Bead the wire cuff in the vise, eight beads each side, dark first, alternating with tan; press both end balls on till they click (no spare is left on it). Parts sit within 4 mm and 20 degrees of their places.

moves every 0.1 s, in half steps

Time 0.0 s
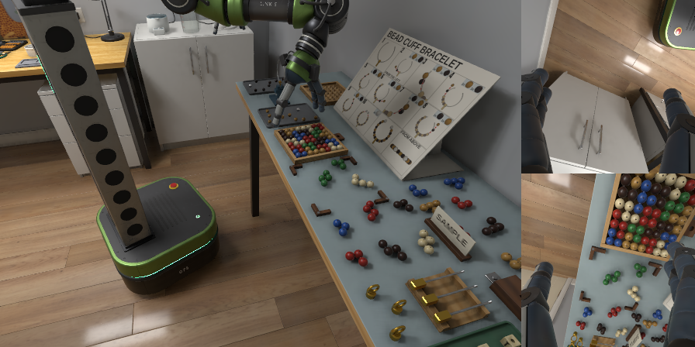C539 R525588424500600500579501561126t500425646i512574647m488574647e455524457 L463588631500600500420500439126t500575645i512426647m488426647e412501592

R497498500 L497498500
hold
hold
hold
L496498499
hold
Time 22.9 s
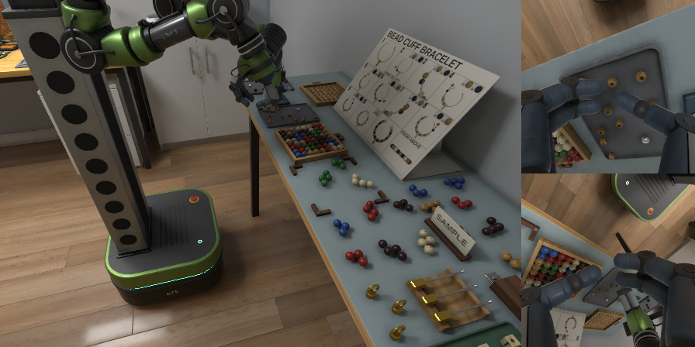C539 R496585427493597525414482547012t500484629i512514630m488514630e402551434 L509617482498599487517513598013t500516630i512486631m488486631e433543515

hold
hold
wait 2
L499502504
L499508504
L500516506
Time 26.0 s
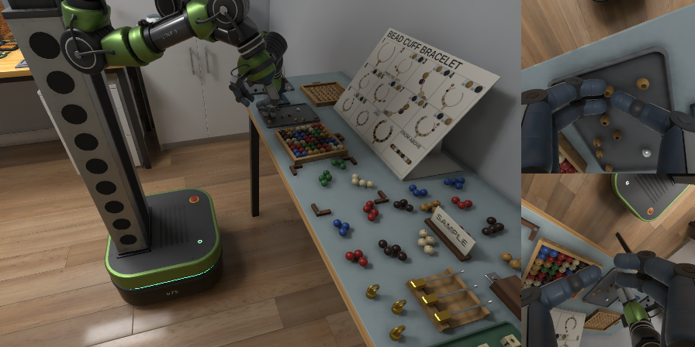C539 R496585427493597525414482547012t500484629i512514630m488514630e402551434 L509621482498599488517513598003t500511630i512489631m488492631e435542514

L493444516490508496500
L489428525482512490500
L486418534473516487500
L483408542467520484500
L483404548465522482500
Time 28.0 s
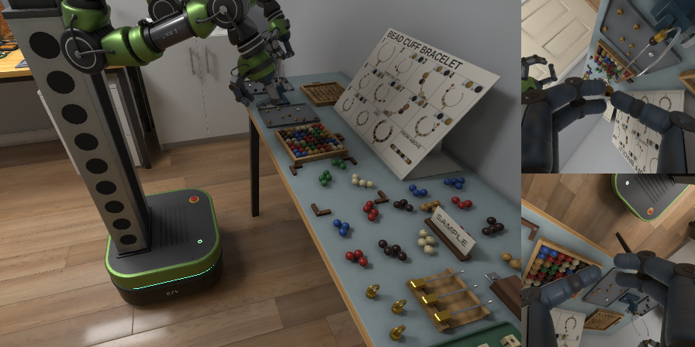C539 R496585428493597525414482547012t500484629i512514630m488514630e402551434 L519583514505556417571556542003t500511630i512489631m488492631e418551540

hold
hold
L500500500
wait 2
L499500499
L499502496
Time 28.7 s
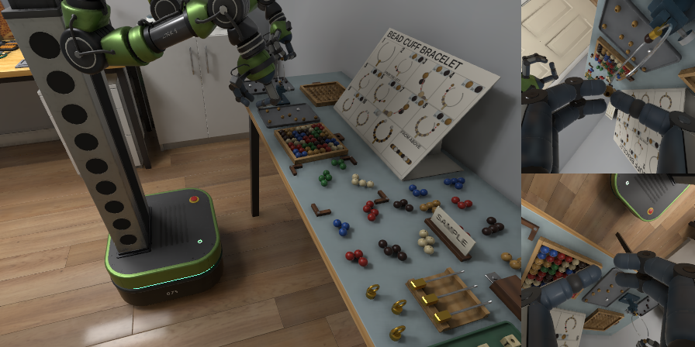C539 R496585428493597525414482547012t500484629i512514630m488514630e402551434 L520584514505554416572557541003t500511630i512489631m488492631e419551541

L499504493
L497506492
L499508490
L499508490
L500508489
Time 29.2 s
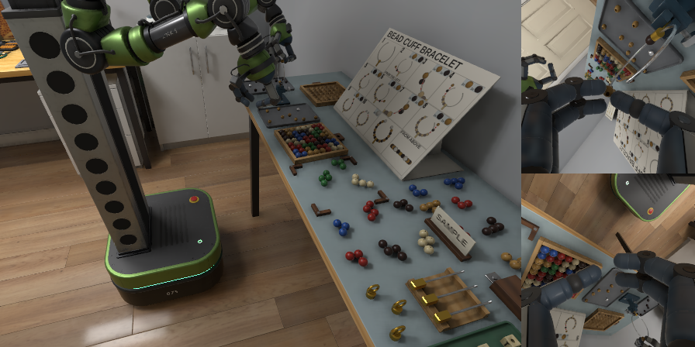C539 R496585427493597525414482547012t500484629i512514630m488514630e402551434 L520586512505554416572557541003t500511630i512489631m488492631e419551540

L501508490
L501506490
L501506490
L500506489
L500508489
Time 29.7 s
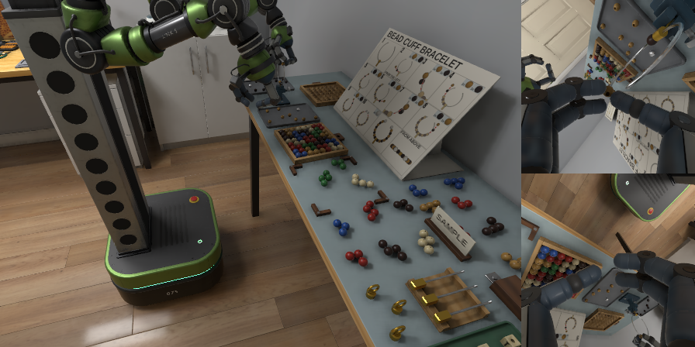C539 R496585427493597525414482547012t500484629i512514630m488514630e402551434 L520587510505554416572557541003t500511630i512489631m488492631e419551540

L500508489
L500508492
L500506494
Lt500499499
hold
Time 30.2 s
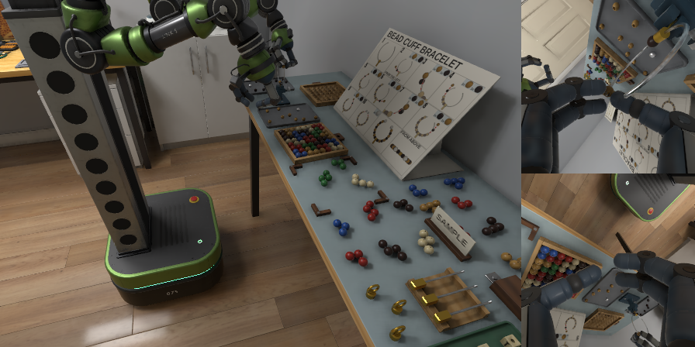C539 R496585427493597525414482547012t500484629i512514630m488514630e402551434 L521589509505554416572557541003t500511629i512489631m488492631e419551540

L499500499
hold
hold
Li500501500
Li500501500
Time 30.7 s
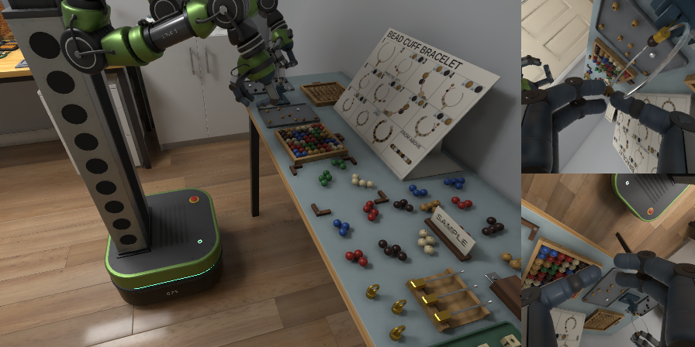C539 R496585427493597525414482547012t500484629i512514630m488514630e402551434 L521589509505554416572557541003t500511629i512489631m488492631e420550539

Lt500502500i500498500m500498500
Lt500503500i500497500m500497500
Lt500505500i500495500m500495500
Lt500503500i500497499m500495500
Li500499499
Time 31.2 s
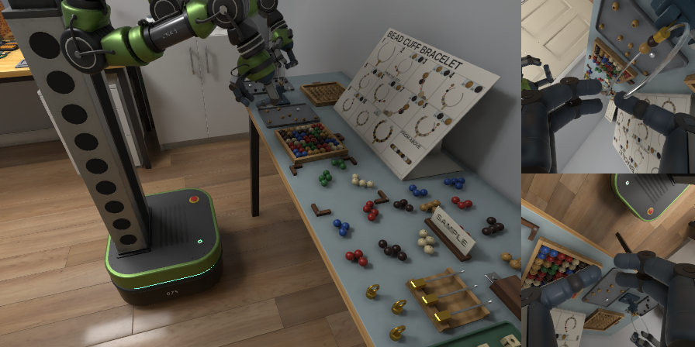C539 R496585427493597525414482547012t500484629i512514630m488514630e402551434 L521589509505554416572557541012t500515629i512485631m488487631e420550539

hold
L497496503
L494492508
L493482521
L492472534503498500500
L493466547510494504500
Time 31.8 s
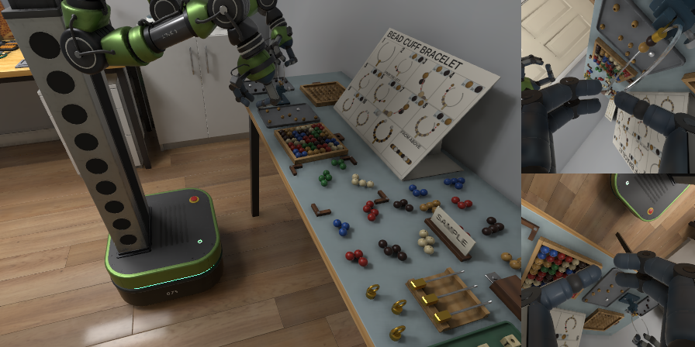C539 R496585427493597525414482547012t500484629i512514630m488514630e402551434 L520587511505554416572557541012t500515629i512485631m488486631e419551540

L496466558520488508500
L500472565530484513500
L503478568537480514500
L503496571541476516500
L501516569541474516500
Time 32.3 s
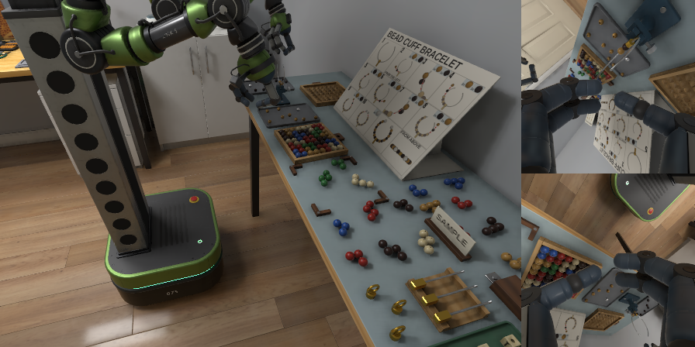C539 R496585428493597525414482547012t500484629i512514630m488514630e402551434 L520583524509570429562552559012t500515629i512485631m488486631e420550541

L497540568542474517500
L494558565544476516500
L493570564544476516500
L493574564544476516500
L493572564542476517500
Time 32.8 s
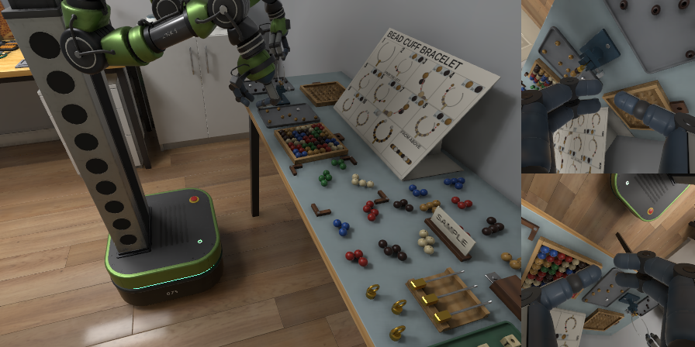C539 R496585428493597525414482547012t500484629i512514630m488514630e402551434 L520594539510588454544537582012t500515629i512485631m488486631e421550540

L493572564544476518500
L492570562542476517500
L493568558541478516500
L493560552535480513500
L494554545531482511500
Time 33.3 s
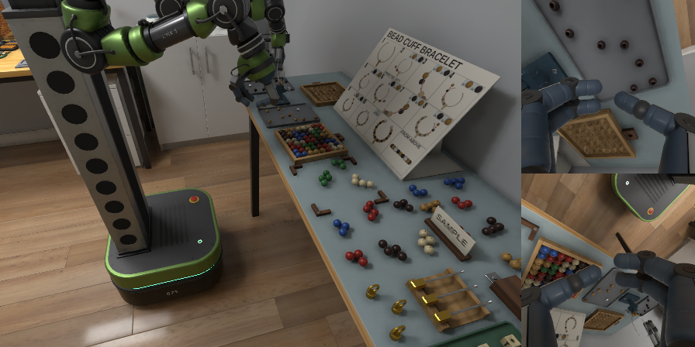C539 R496585427493597525414482547012t500484629i512514630m488514630e402551434 L519609551504598482526516595012t500515629i512485631m488485631e425549539

L493548538525484508500
L496540530521488507500
L496532521517492506500
L496524516513494504500
L497514508
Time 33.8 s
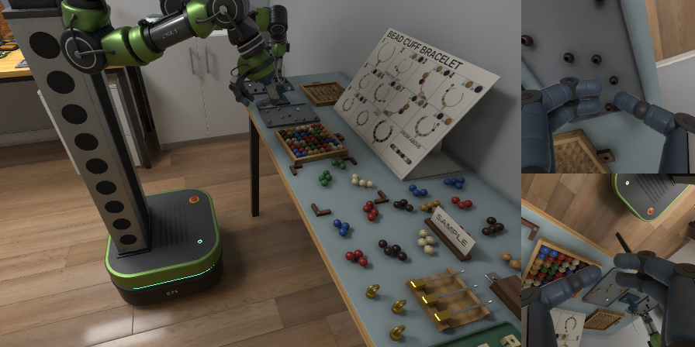C539 R496585427493597525414482547012t500484629i512514630m488514630e402551434 L518617558500600497518503598012t500515629i512485631m488485631e430547539

hold
hold
hold
L497504503
L497510503
L497516503
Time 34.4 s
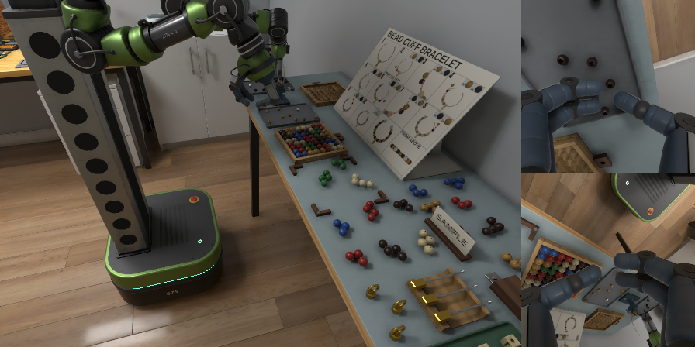C539 R496585427493597525414482547012t500484629i512514630m488514630e402551434 L518619559500600498517502599012t500515629i512485631m488485631e430547539

L496520501
L496520501
L497516500
L497512500
L500508500
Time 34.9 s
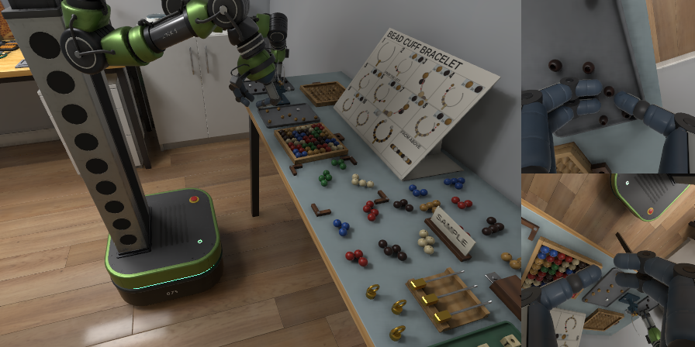C539 R496585427493597525414482547012t500484629i512514630m488514630e402551434 L518623559499600498517502599012t500515629i512485631m488485631e431547539

hold
hold
L497500500t500501501
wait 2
Lt500496501i500505500m500505500
hold
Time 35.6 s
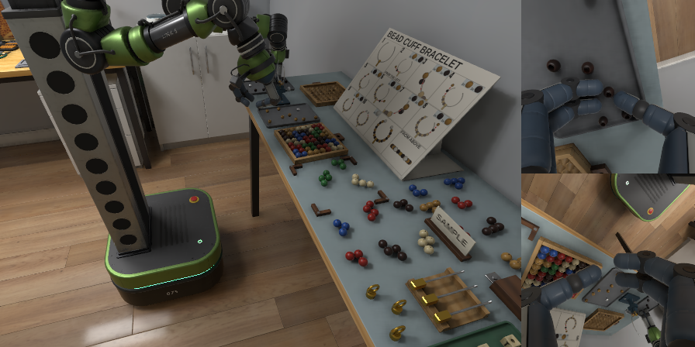C539 R496585427493597525414482547012t500484629i512514630m488514630e402551434 L518623559500600498517502599009t500513629i512487631m488487631e431547539

Lt500495500i500505500m500505500
Lt500495500i500502500m500506500
Lt500501500i500500499m500505500
Lt500500499i500501499m500501499
Li500502499
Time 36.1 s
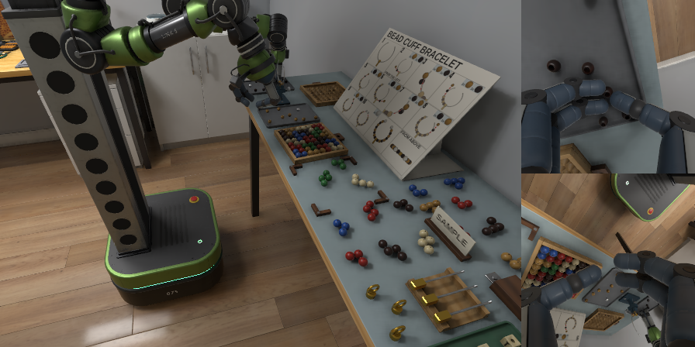C539 R496585427493597525414482547012t500484629i512514630m488514630e402551434 L518623559500600498517502599003t500511629i512489631m488493631e431547539

Lt500499500
L497496500
L497490500
L500476497499500499500
L501460493494502497500
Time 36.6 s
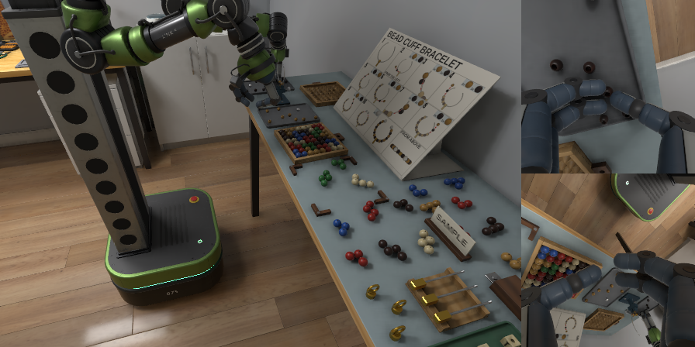C539 R496585428493597525414482547012t500484629i512514630m488514630e402551434 L518621559500600498517502599003t500511630i512489631m488492630e431547539

L503446483489506494500
L503438472482512493500
L507430459473518490500
L508422449467522487500
L508418443463524483500
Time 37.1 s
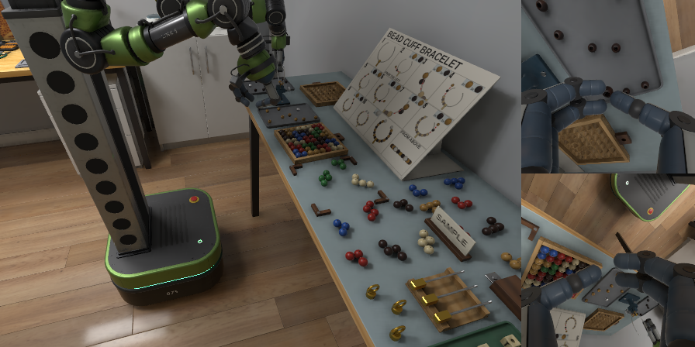C539 R496585427493597525414482547012t500484629i512514630m488514630e402551434 L519608551505598482527516595003t500511630i512489631m488492630e426549539

L508414441462524482500
L508416441460524480500
L508416441460524480500
L510418439460524480500
L508422435462524479500
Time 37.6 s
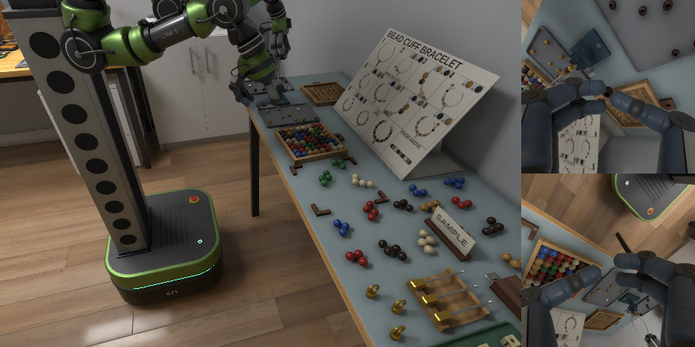C539 R496585428493597525414482547012t500484629i512514630m488514630e402551434 L522591538513589455546535582003t500511630i512489631m488492630e422550540

L506430432462522479500
L501446431460522480500
L496462434462522482500
L490480436463522483500
L487494442469518486500
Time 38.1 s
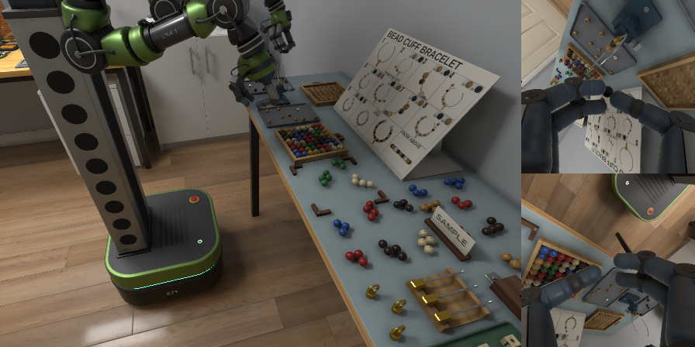C539 R496585427493597525414482547012t500484629i512514630m488514630e402551434 L522582524514572432562546563003t500511629i512489631m488492630e419551540

L486506446473516487500
L486510455477512489500
L487512462480510492500
L490510470486508494500
L494510477490506496500
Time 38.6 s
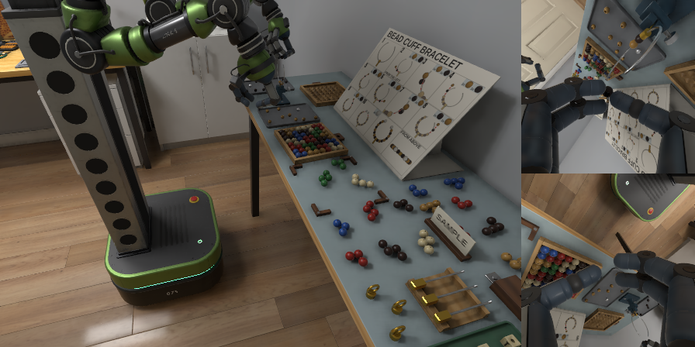C539 R496585427493597525414482547012t500484629i512514630m488514630e402551434 L520584515513561422570550551003t500511629i512489631m488492630e415552540

L497506486
hold
L497500497
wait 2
L499500499
L500502494
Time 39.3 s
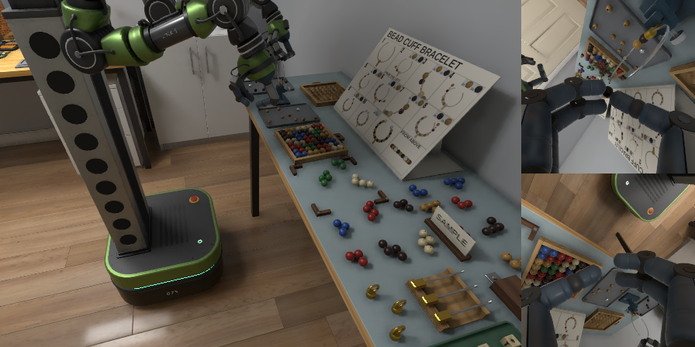C539 R496585427493597525414482547012t500484629i512514630m488514630e402551434 L520584514512560421571551549003t500511629i512489631m488492630e415552539

L500506492
L501506490
L501508490
L501508490
L501508490
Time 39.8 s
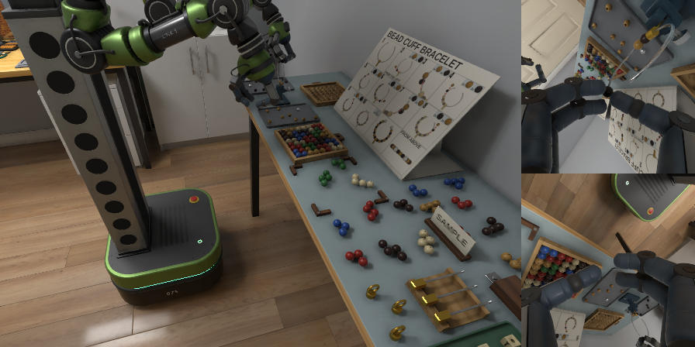C539 R496585427493597525414482547012t500484629i512514630m488514630e402551434 L520586512512560421571550549003t500511629i512489631m488492630e415552539

L500508489
L500506489
L500506489
L501506490
L501508490
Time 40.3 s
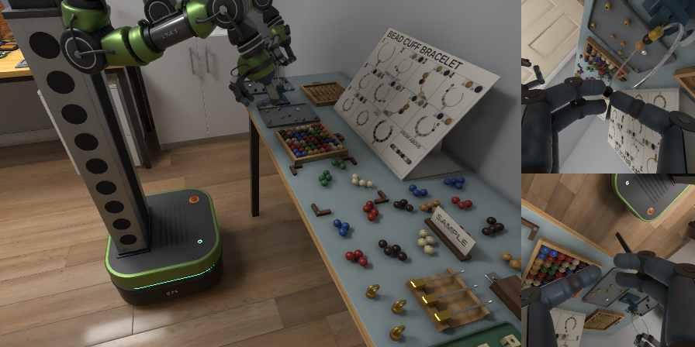C539 R496585427493597525414482547012t500484629i512514630m488514630e402551434 L521588510512560421571551549003t500511629i512489631m488492630e415552539

L501508490
L500508492
L500506494
hold
hold
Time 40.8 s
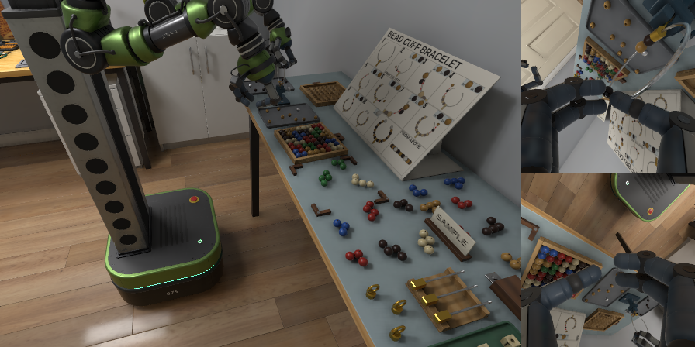C539 R496585427493597525414482547012t500484629i512514630m488514630e402551434 L521589508512560421571551549003t500511629i512489631m488492630e416551538

hold
hold
Li500501500
Lt500501500i500499500m500499500
Lt500503500i500498500m500497500
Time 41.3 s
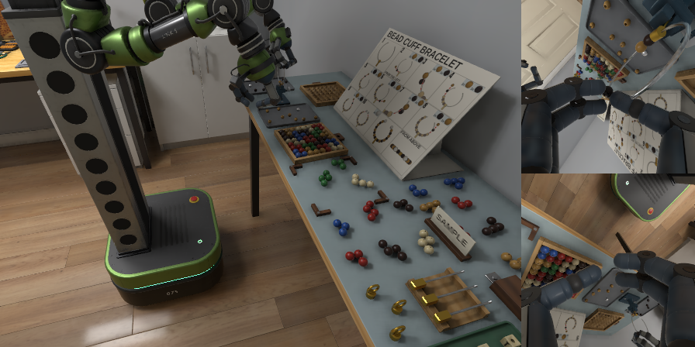C539 R496585427493597525414482547012t500484629i512514630m488514630e402551434 L521589508512560421571551549003t500511630i512489631m488492630e416551538

Lt500504500i500496500m500496500
Lt500504500i500497500m500495500
hold
hold
L497498500
L496494504
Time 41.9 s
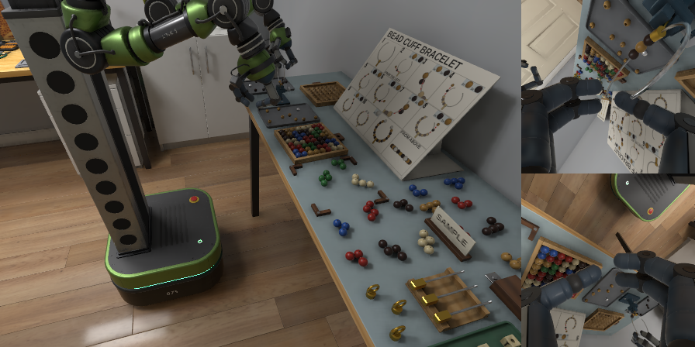C539 R496585427493597525414482547012t500484629i512514630m488514630e402551434 L521589508512560421571551549012t500515630i512485631m488487630e416551538

L494488511
L487478521
L480468525506502500500
L465460516516506501500
L453458499525510503500
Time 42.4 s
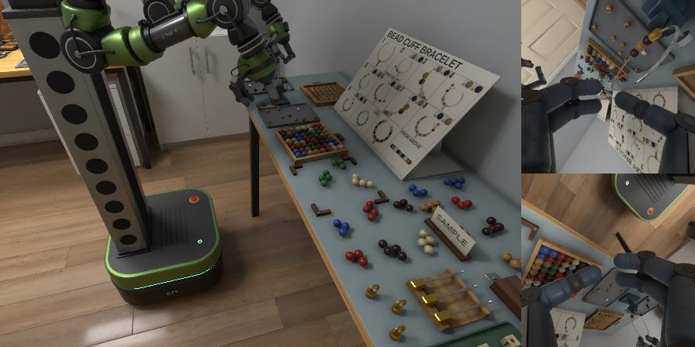C539 R496585428493597525414482547012t500484629i512514630m488514630e402551434 L519585512512562422571549550012t500515630i512485631m488486630e414552539

L439462479534514503500
L434470465541516504500
L434492450544518504500
L438518438547518504500
L445552425547518504500
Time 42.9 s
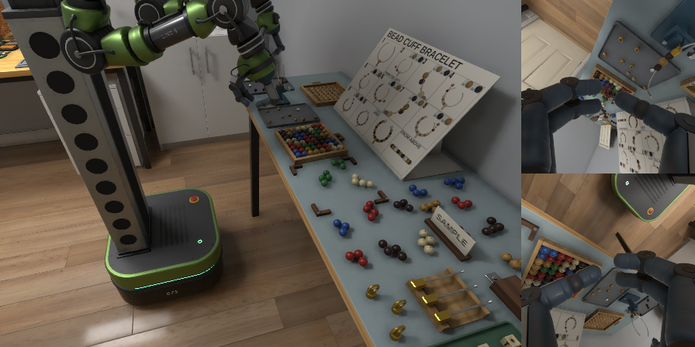C539 R496585427493597525414482547012t500484629i512514630m488514630e402551434 L506582505503581442576537554012t500515630i512485631m488486630e408553536

L455576418547518504500
L470592425545518506500
L487596436544518504500
L506594455541516504500
L517590469538514504500
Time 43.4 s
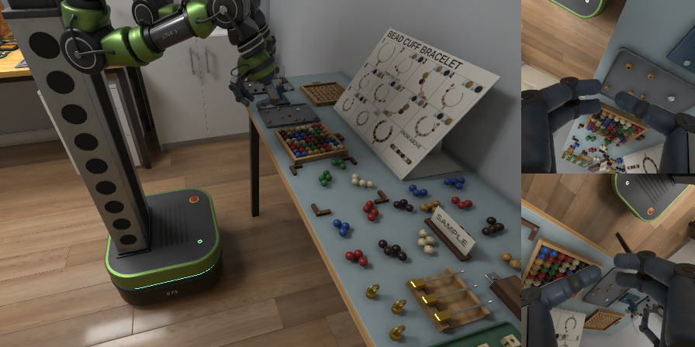C539 R496585427493597525414482547012t500484629i512514630m488514630e402551434 L501599492494595470581522554012t500515630i512485631m488486630e410552531

L524582482534512503500
L524574490528512503500
L521562493523510503500
L517550497518508501500
L513536499
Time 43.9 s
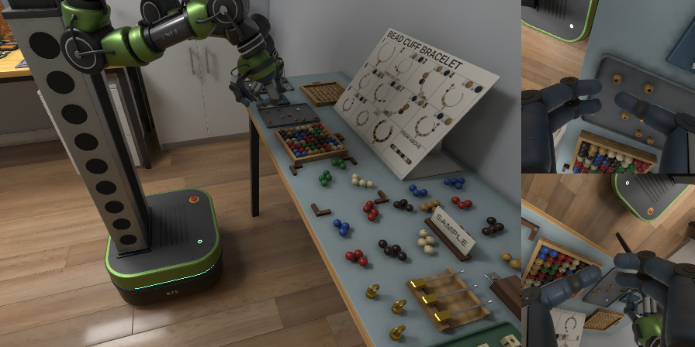C539 R496585427493597525414482547012t500484629i512514630m488514630e402551434 L506615490489599490585514551012t500515630i512485631m488486630e420550525

L506524500507502499500
L503514500
hold
hold
L499498501500500500500
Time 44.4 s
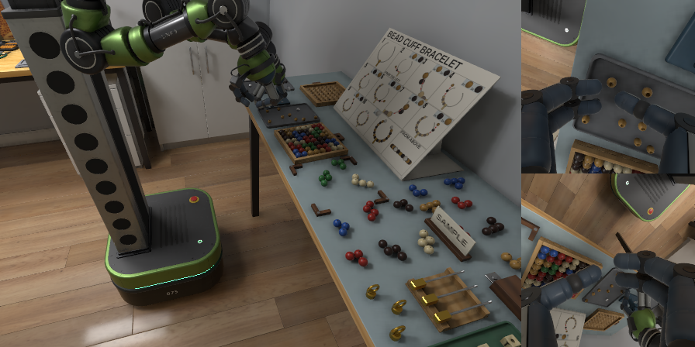C539 R496585427493597525414482547012t500484629i512514630m488514630e402551434 L507618490490599494586512550012t500515630i512485631m488486630e421549523

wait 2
L499502501
L497508503
L497516503
L497520503
L497520503
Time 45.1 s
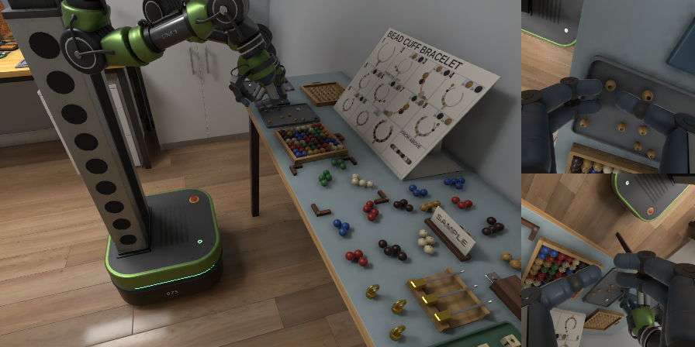C539 R496585427493597525414482547012t500484629i512514630m488514630e402551434 L507620490490599494585512550012t500515630i512485631m488486630e422549523

L499516501
L499512501
L497508500
hold
hold
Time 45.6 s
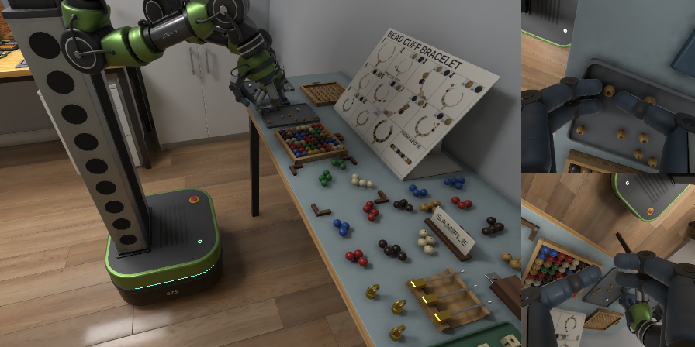C539 R496585427493597525414482547012t500484629i512514630m488514630e402551434 L507623490490599494585512550012t500515629i512485631m488486630e422549523

hold
Lt500495500i500506499m500504500
hold
Lm500504500
L499500501t500498500i500502500m500505500
Lt500501500i500500499
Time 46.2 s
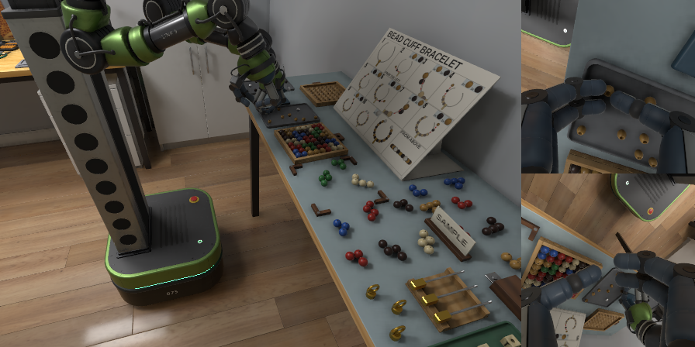C539 R496585427493597525414482547012t500484629i512514630m488514630e402551434 L507623490490599494585512550003t500511629i512489631m488492630e422549523

Lm500505500
Lt500499500i500501499m500499500
Lt500499500
hold
hold
hold
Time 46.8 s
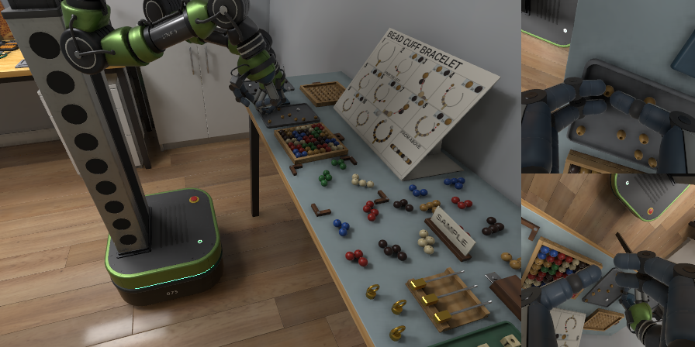C539 R496585427493597525414482547012t500484629i512514630m488514630e402551434 L507623490490599494585512550003t500511629i512489631m488492630e422549523

hold
L497496500
L497488500
L500474500497500500500
L506456500494500500500
L516436501486498500500
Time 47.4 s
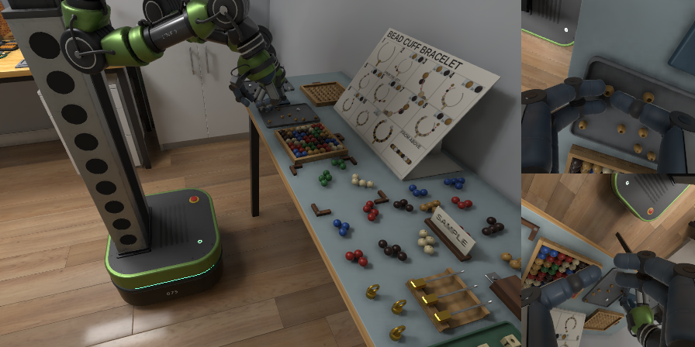C539 R496585427493597525414482547012t500484629i512514630m488514630e402551434 L507620490490599493585513550004t500511629i512489631m488492630e422549523

L527418501477494500500
L535406504466492500500i500501500
L540396508458490500500
L535388524453488499500
L527382544452486500500
